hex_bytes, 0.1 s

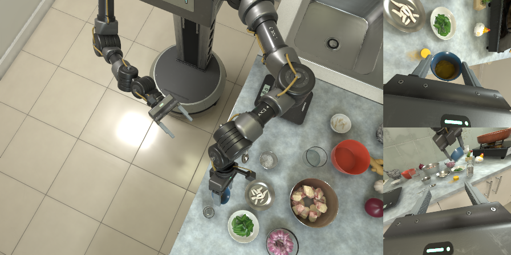R -45 967 248, 69 13 -71, -72 -1 -70, 82. L 105 941 4, 6 82 -57, -57 -44 -70, 70. Camera 1101, 0 97 25, 100 0 0

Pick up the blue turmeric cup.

8008008008008008004127798F286083B79E7496B2
